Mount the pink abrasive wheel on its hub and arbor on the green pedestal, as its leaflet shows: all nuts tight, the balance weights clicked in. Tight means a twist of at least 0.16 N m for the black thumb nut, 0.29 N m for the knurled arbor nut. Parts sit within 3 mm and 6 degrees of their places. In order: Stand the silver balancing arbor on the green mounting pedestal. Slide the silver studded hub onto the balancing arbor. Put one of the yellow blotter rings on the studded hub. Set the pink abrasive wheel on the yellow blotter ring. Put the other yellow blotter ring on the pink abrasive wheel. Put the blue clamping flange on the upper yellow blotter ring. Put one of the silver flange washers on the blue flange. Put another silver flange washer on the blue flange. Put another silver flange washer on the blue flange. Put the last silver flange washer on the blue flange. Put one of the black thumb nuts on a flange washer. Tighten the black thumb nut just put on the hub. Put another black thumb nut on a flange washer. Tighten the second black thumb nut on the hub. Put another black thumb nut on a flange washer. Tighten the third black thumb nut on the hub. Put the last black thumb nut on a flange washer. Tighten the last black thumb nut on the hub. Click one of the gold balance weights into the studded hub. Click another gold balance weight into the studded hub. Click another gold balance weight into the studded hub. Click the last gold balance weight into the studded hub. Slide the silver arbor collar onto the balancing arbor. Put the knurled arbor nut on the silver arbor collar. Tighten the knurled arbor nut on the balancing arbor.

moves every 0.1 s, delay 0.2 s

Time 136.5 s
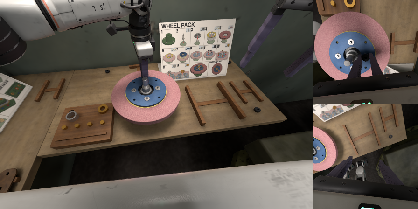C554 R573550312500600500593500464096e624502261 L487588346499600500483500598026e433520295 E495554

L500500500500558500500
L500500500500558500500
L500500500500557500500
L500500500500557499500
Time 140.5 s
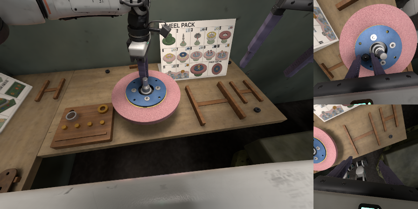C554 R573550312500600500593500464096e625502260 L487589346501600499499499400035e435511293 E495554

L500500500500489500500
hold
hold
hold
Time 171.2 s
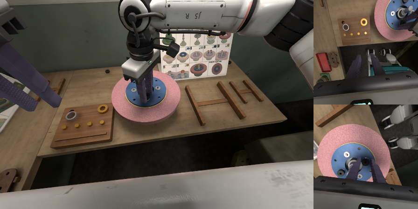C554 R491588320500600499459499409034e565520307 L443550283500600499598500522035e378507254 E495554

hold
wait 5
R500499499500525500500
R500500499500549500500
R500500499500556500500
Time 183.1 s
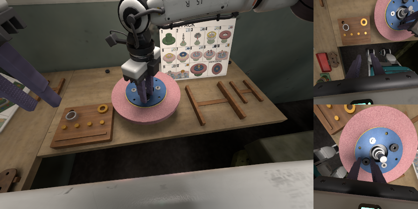C554 R491588320500600500539500592034e563506303 L443550283500600499598500522035e378507254 E495554

R499500500500447501500e502508503
R500500500500451500494
R500500500500470500500
hold
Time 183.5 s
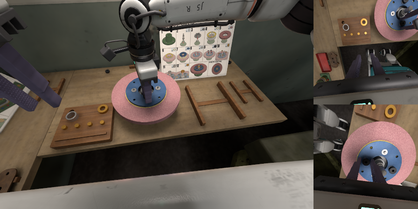C554 R491589320500600500460500592034e564511304 L443550283500600499598500522035e378507254 E495554

R500500499500499500494
hold
hold
hold
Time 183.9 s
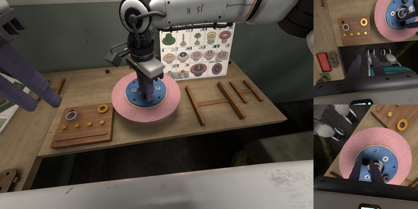C554 R491589320500600500437500578027e564512305 L443550283500600499598500522035e378507254 E495554

R501500499500500500494
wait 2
R501500499500522500500
R501500499500543500500
R501500499500550499500
R501500499500551499500e496488496
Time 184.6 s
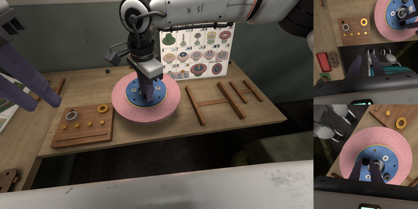C554 R491589320500600500448500585026e565512305 L443550283500600499598500522035e378507254 E495554

R501500499500551500500
R501500499500550500500
R501500499500550499500
R501500499500551499500e495487494
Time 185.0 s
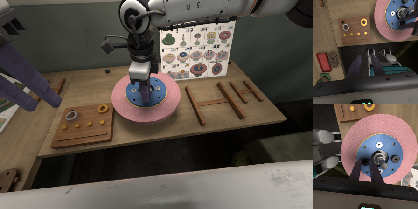C554 R491589320500600500522500598026e563508303 L443550283500600499598500522035e378507254 E495554

R501500499500551500500
R501500499500549500500
R501500499500540499500
R501500499499531499500
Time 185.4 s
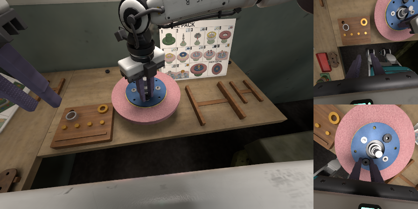C554 R491589320500600500583500555026e562503301 L443550283500600499598500522035e378507254 E495554

R501500499499528500500
R501500499500527500500e496491495
R501500499500526499500
R501500499500527499500
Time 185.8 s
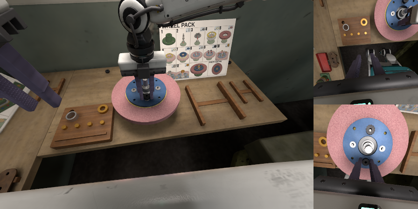C554 R491589320500600500600500506027e560500300 L443550283500600499598500522035e378507254 E495554

R501500499500527500500
R501500499500525500500
R501500500500516499500
R502500501500507499504
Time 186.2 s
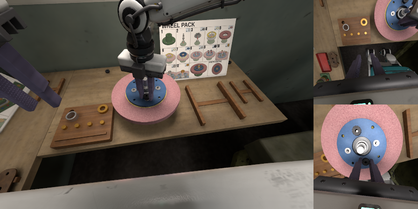C554 R491589320500600500595500467027e559497298 L443550283500600499598500522035e378507254 E495554

hold
hold
hold
hold
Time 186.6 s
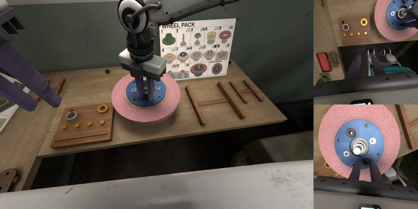C554 R491589319500600500589500454027e558496297 L443550283500600499598500522035e378507254 E495554

hold
hold
R500500500500500500500
hold
hold
hold
R501500500500500500510
R501500500500500500508
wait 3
R499500500
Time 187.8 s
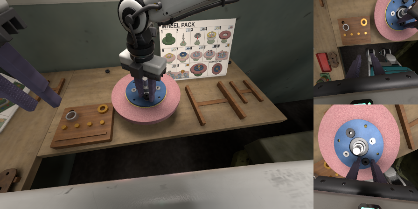C554 R491589319500600500589500454035e558496297 L443550283500600499598500522035e378507254 E495554

hold
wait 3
R501489500
R501477501
R501466501
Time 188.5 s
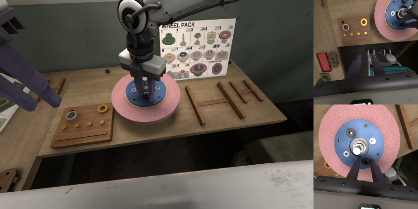C554 R491588319500600499589500454035e558496297 L443550283500600499598500522035e378507254 E495554

R500462500
R500467500
R500477500
R500488500
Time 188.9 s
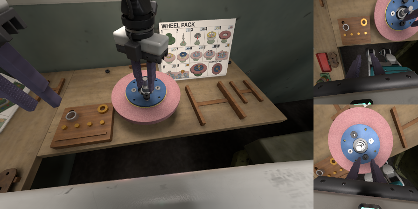C554 R491573320500600500589500454035e560491294 L443550283500600499598500522035e378507254 E495554

R500496500
hold
hold
hold
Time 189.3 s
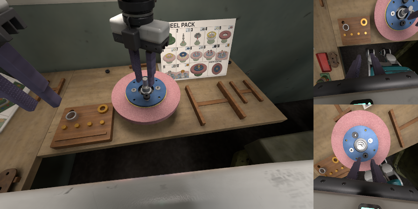C554 R491568320500600500589500454035e560489293 L443550283500600499598500522035e378507254 E495554

hold
R500501500
hold
R500501501
hold
R500500500
hold
